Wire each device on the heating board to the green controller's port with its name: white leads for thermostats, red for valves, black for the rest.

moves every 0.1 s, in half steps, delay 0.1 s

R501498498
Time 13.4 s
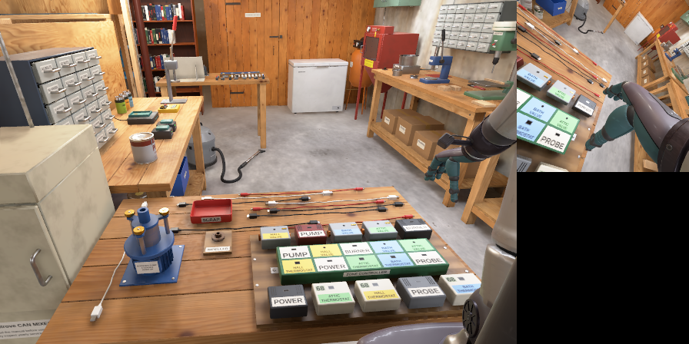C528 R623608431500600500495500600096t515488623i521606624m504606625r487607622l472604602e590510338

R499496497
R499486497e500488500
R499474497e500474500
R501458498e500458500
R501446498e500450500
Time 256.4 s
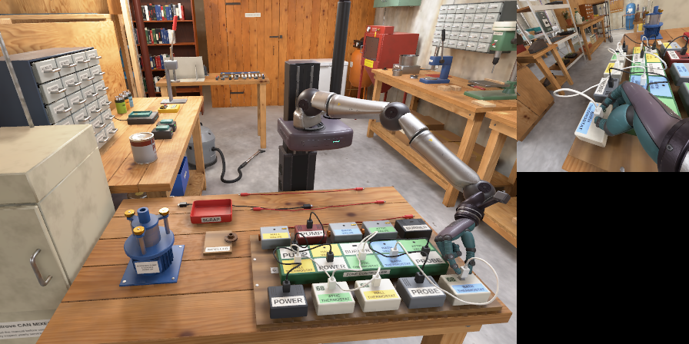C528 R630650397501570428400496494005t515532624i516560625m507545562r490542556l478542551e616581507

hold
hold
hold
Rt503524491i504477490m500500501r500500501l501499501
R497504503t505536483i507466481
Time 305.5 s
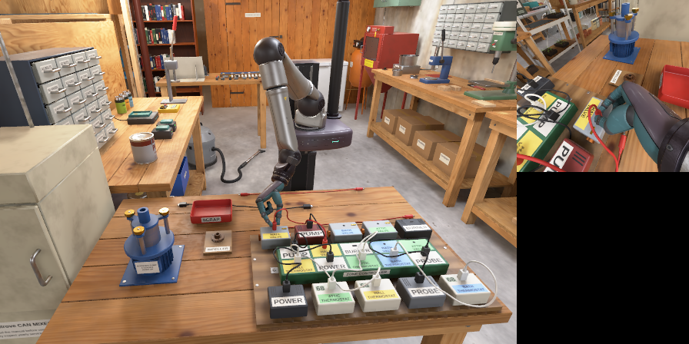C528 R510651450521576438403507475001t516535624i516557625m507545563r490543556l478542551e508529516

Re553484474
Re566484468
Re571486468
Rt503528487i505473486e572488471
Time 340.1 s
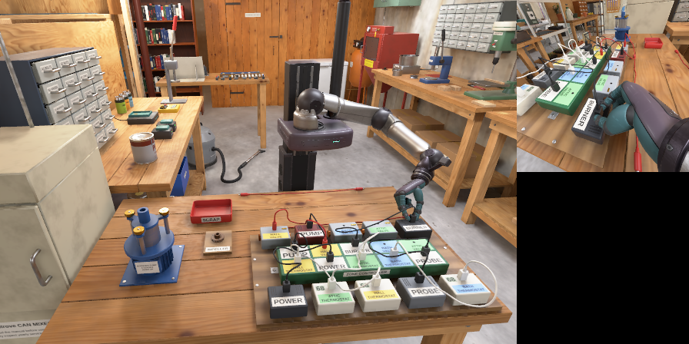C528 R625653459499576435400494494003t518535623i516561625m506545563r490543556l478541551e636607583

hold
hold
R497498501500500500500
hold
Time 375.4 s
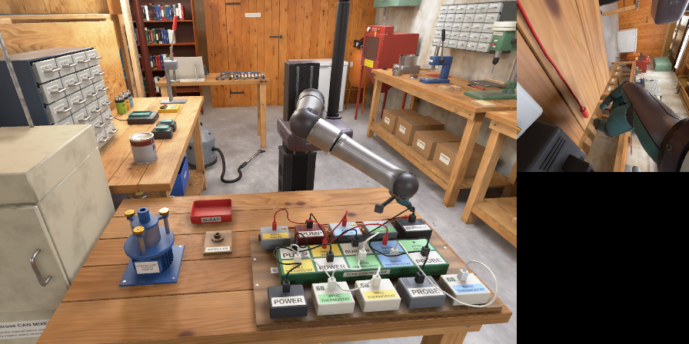C528 R633658481566574512481500598011t515528624i515565625m507543574r490540566l479539559e535578482

R499550502
R499538502500500500500
R499526502
R499512502
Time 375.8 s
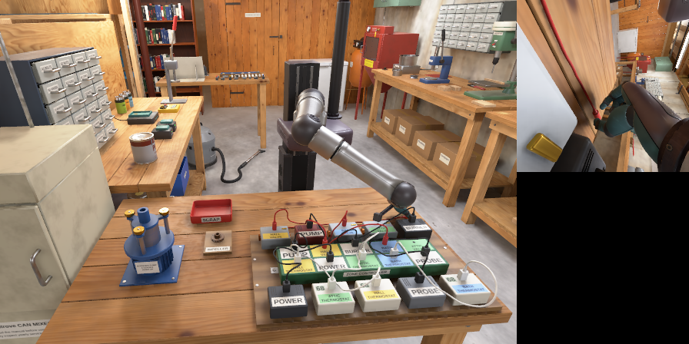C528 R633666481566574513481500598011t515528624i515565625m507543574r490540566l479539559e537584482

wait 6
R499498502
hold
hold
Rt500505500i501496500
hold
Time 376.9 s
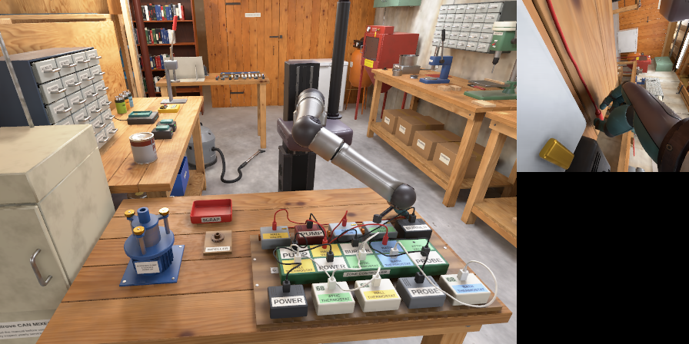C528 R633667481566574513481500598011t515528624i515565625m507543574r490540566l479539559e537585482

Rt500505500i501495500
Rt500504500i500496500
Rt500504500i500496500
Rt500501500i500499500
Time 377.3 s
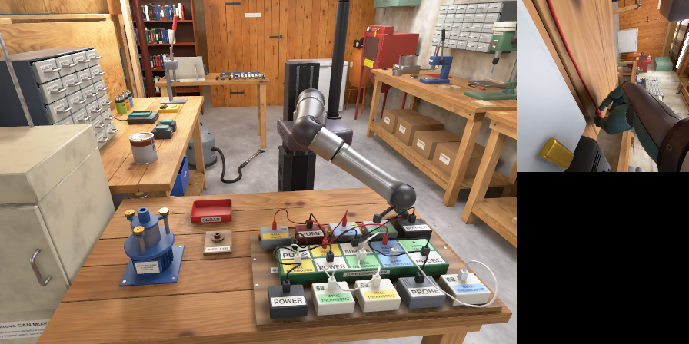C528 R633667481566574513481500598003t515533624i516560626m507543574r490540566l479539559e537585482

R499500502t500505498i501494498m500500499r500500499
Rt501511496i502489496m500500497r500500497l500500497
Rt501514495i502486495
Rm500500497r500500497l501500497
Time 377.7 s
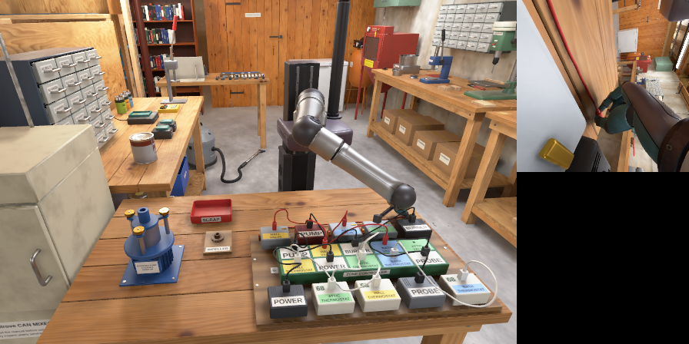C528 R633667481566574513481500598001t515534624i516559625m507543573r490540565l479539559e537585482

Rm500500497r500500497l501501498
Rm500500497l501501498
R499496502m500500497r500500497l500500498
R499494502m500500497l500500498
R499486504m500500497r500501497l500500498
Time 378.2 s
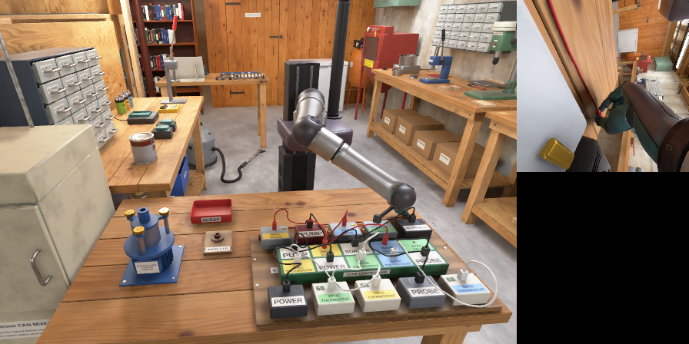C528 R633667481566574513481500598001t515535624i516558625m507544568r490540561l479540555e537585482

R500476506
R500470526499498502500m500500497r500501498l500501498
R503470557500496504500
R506476593497488512500m500501498r499501498
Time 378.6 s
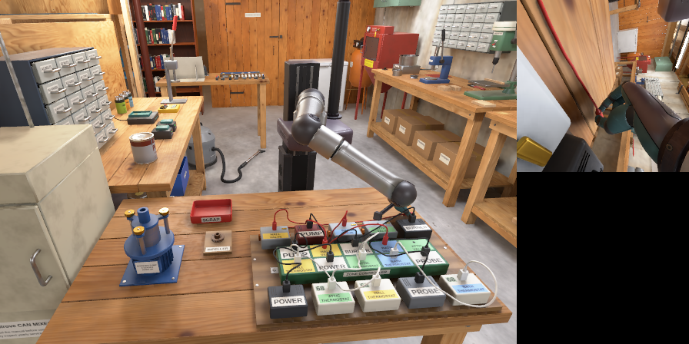C528 R633664483565575513481500598001t515535624i516558625m507544565r490541558l479540553e537583482

R511482618494478521500
R516484633490468530500
R520482639489464534500t502513496r500502499l500501499
R528474634486464535500
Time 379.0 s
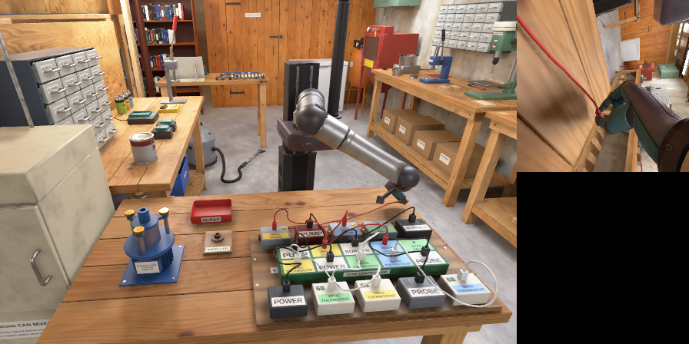C528 R635661501555581517470500596001t515535624i516558625m507545563r490542556l478541551e542574482

R540458626486464535500
R556436598484464535500
R573414559482464534500
R579400512479464530500
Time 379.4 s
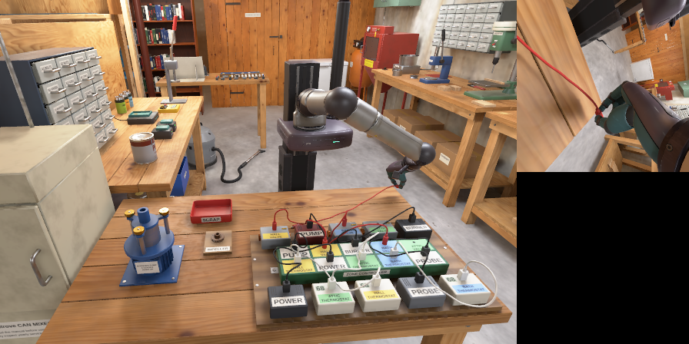C528 R641655522533592519451499587001t515535624i516558625m507545563r490543555l478542551e565561484

R576394472477464530500
R556400436476464529500
R527414410474464528500
R496432391472464527500
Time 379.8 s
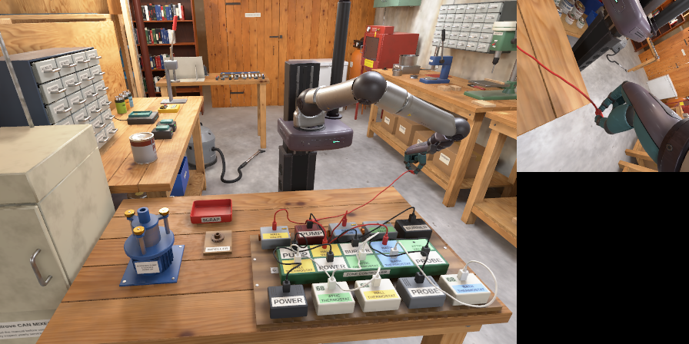C528 R653638519512599512433499574001t515535624i516558625m507545563r490543555l478542551e587553493

R470452380473464526500
R452464377471464525500
R441476377469464524500
R436480380468464522500
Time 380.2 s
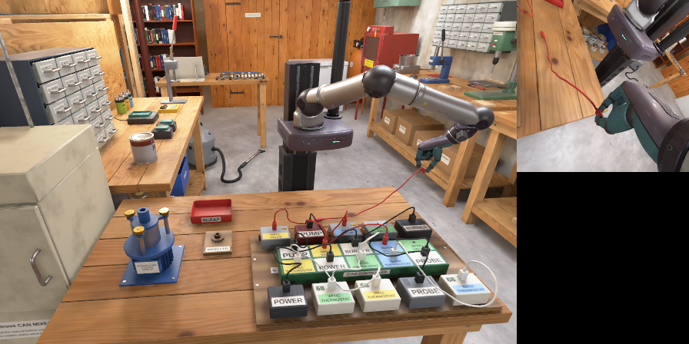C528 R650629500496600497419498559001t515535624i516558625m507545563r490543555l478542551e594549499

R434482379466464521500e488482502
R432484378465464518500
R430486377463464517500
R430486379464464516500
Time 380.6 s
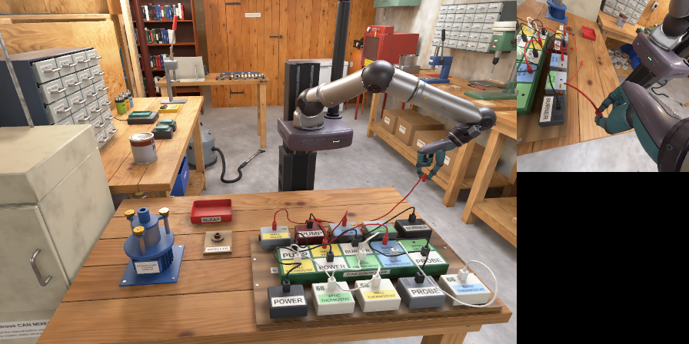C528 R639625478486596476409497541001t515535624i516558625m507545563r490543555l478542551e593546500

R428486379462464513500
R428490379463464511500
R428498379462464509500e457478494
R429514381463464507500e460490488
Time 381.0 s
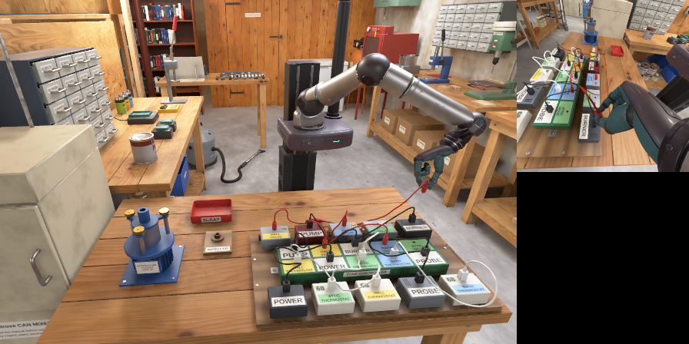C528 R628622457486587453403496522001t515535624i516558625m507545563r490543555l478542551e588540500

R430538388461462506500e464502483
R442564412464464503500e478516480
R459588445469470503500e498536478
R477598476478478500500e511548477
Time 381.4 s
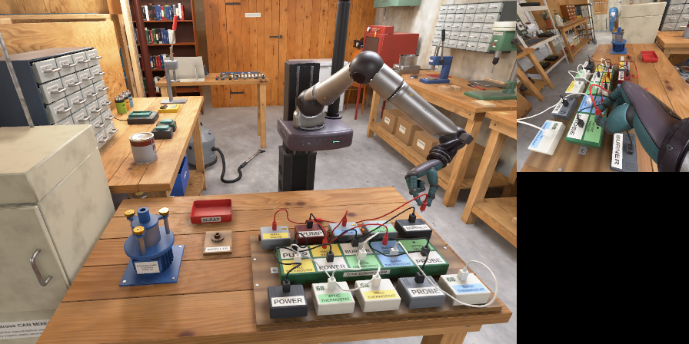C528 R618626437495574433400495502001t516535624i516558625m507545563r490543555l478542551e582539498

R488594493487486499500e519554480
R491574501e516546483
R494554504
R495534502
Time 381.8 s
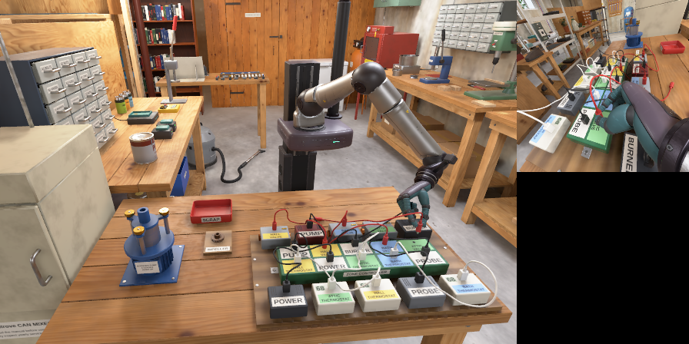C528 R616641433502567426400495493001t516535624i516558625m507545563r490543555l478542551e585547495

hold
hold
hold
hold
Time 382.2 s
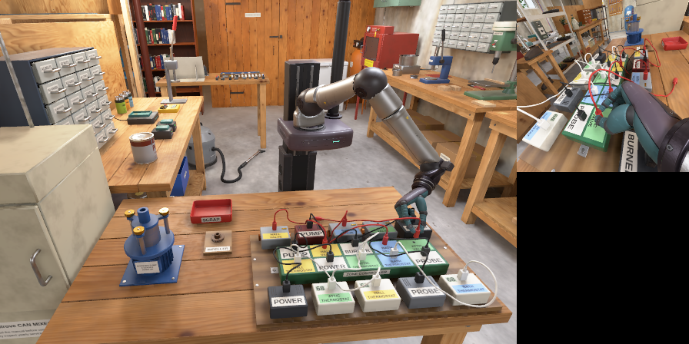C528 R616646433502567426400495493001t516535624i516558625m507545563r490543555l478542551e586550494

hold
hold
hold
hold
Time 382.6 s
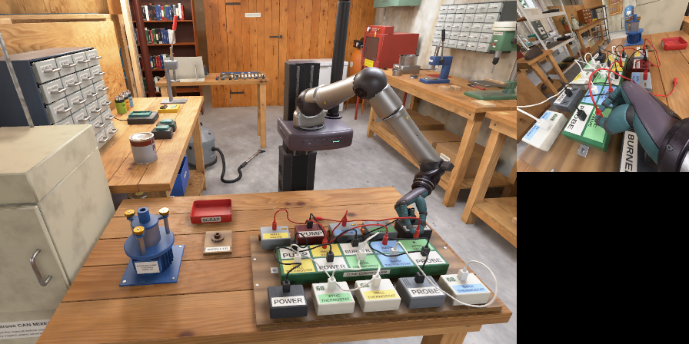C528 R616646433502567426400495493001t516535624i516558625m507545563r490543555l478542551e586550494

hold
R499504504499500502500
R499508504499500504500
R500512504
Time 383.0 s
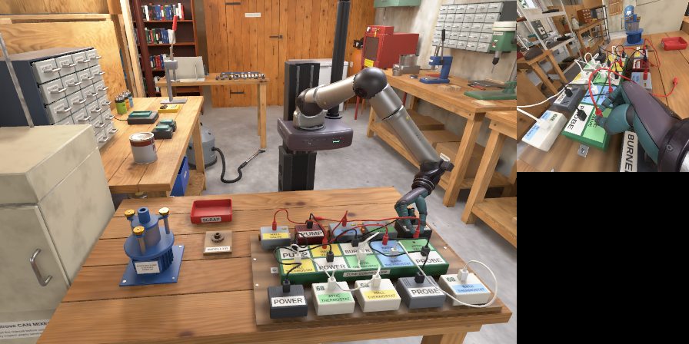C528 R615646433502567426400495493001t516535624i516558625m507545563r490543555l478542551e586550494

R499512504
R497514501
R497516501
R497512501
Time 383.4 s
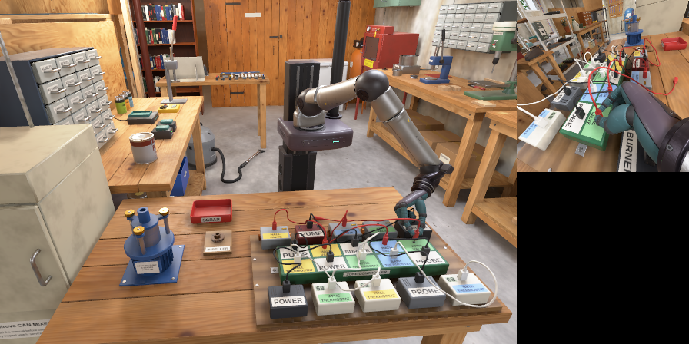C528 R616648434501567425401493493001t516535624i516558625m507545563r490543555l478542551e587552493

hold
hold
hold
hold
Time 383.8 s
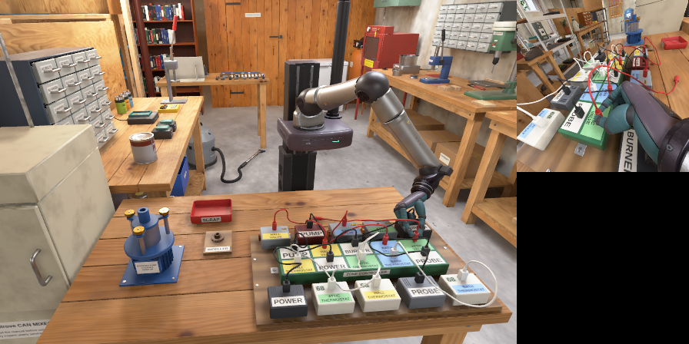C528 R616649433501566425401493493001t517535624i516558625m507545563r490543555l478542551e588553493

hold
hold
Rt501521492i504479492r500500501l500499501
Rt502529487i506472486
R499508502500494500500i504472486
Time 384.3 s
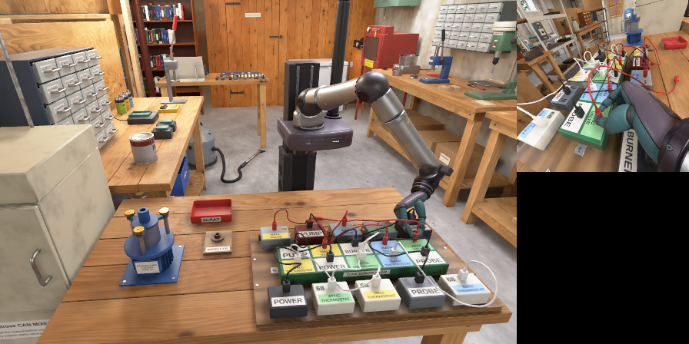C528 R616649433501566425401493493001t517535624i518558625m507545563r490543556l478542551e588553493

R497510503500486500500t501530486i501472485l501500500
R495516502500474500500r500500499
R495518502501464498500e477484497
R493516501503456499500e469480496
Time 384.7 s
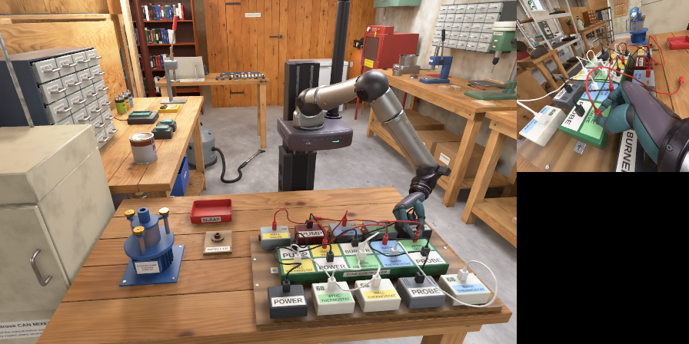C528 R616650434506566425401493486000t517536624i517557625m507545563r490543556l478541551e587552493

R493516501503452499500e467476497
R494516500502452501500e468476498
R496516500502456501500e473482498
R499516502502482501500
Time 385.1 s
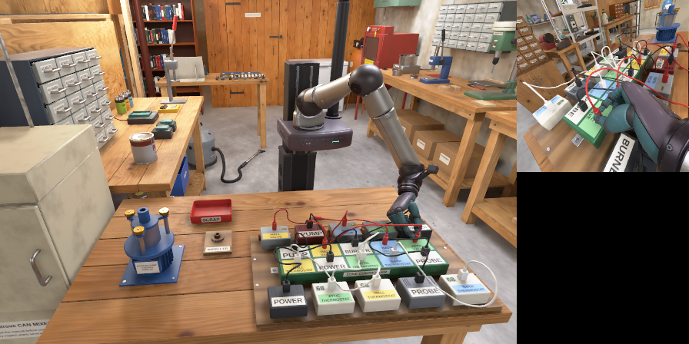C528 R615651433525565429408493462000t519537623i517557625m507545563r490543556l478541551e582547493

R503514503503512499500
R507510505503534499500
R507504505504542500500
R507500505504542500500
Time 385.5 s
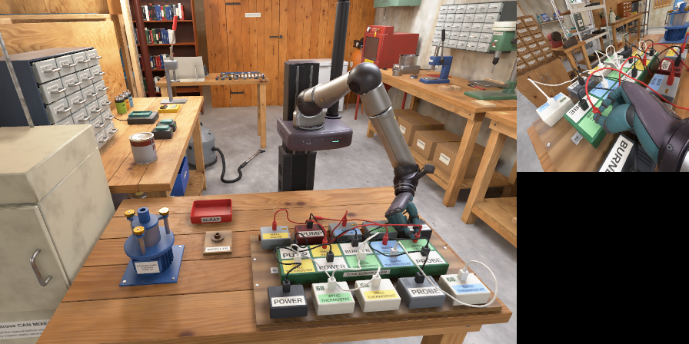C528 R615651433525565429408493461000t520537623i517557625m507545563r490543556l478541551e582547494

R505500504503538499500e521530496
R503500503501526498500
Rt500527488i505474487
Rt501519491i504480490
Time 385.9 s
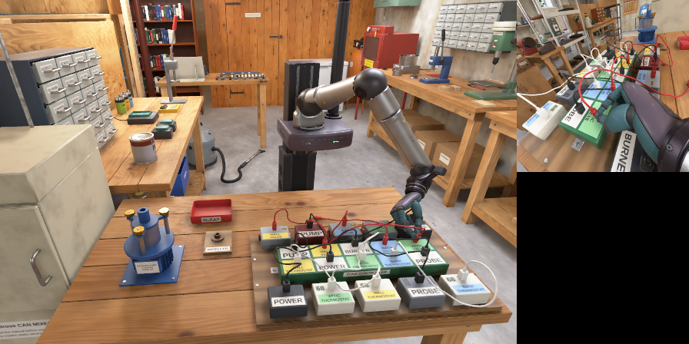C528 R616651434509566426402493482000t517543622i517552623m507545563r490543556l478541551e586551493

R498500499500502500500t501520490i504479489
Rt499502500i501498500m499499510r500497509l501498508
Rt500513495i502487494m499499507r500498507l501498506
R497500501t500511496i502489495
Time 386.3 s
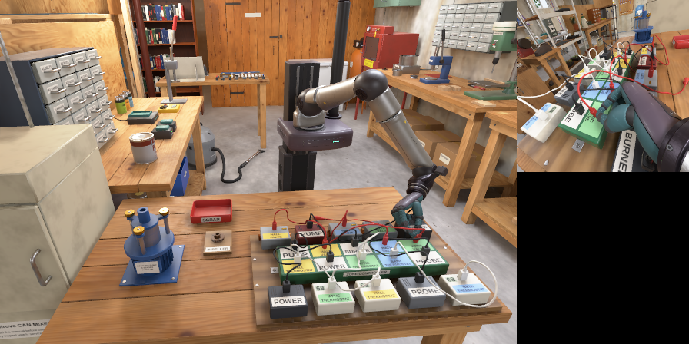C528 R616651434508566425402493484000t517543622i517552623m507544565r490542557l479541552e586552493

R498496506t499501499i500499499m500500502r500500502l500500502
R497494507t499489501i499510501m500500502r500500502
Rt498485502i498513502m500500503l500500502
Rr500500502
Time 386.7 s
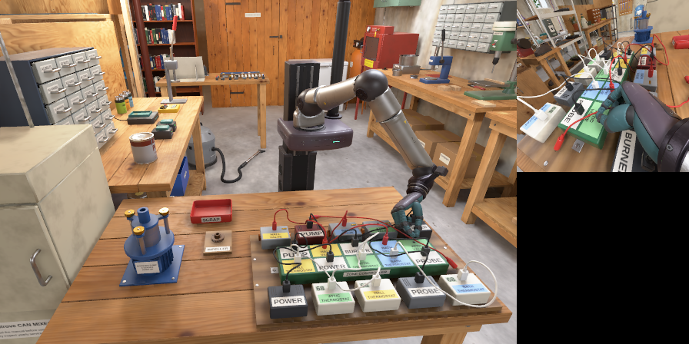C528 R615651434508566425402493484000t516540622i517554624m506543572r490541564l479539558e586552493

Rm500500502l500499502
Rr500499501l500500501
hold
Ri500501500
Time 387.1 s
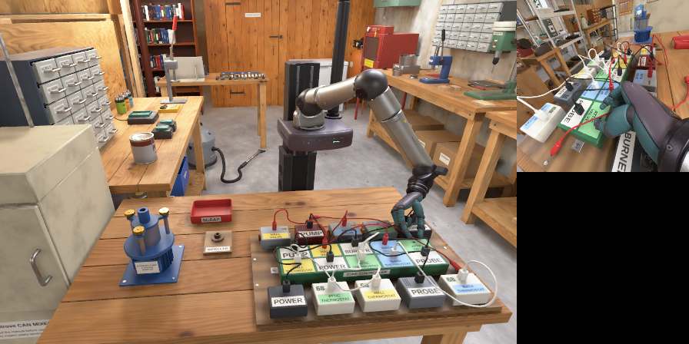C528 R615650434508566425401493484012t515527624i515565626m506544575r490540566l478539560e586552493

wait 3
R499480502
R500460500501504496500
R505452498504516484500
R510458496507530473500
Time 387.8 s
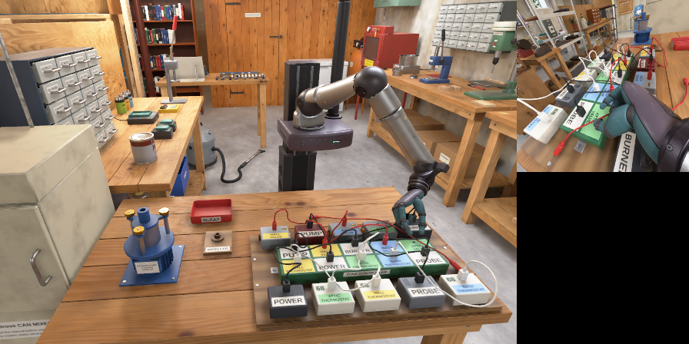C528 R616647434507566426401494485012t515527624i515566625m506544575r490540566l478539560e586550494

R518466488509540462500e475496492
R524474484511546457500e475508486
R530480480510550452500e479518483
R532486478511552451500
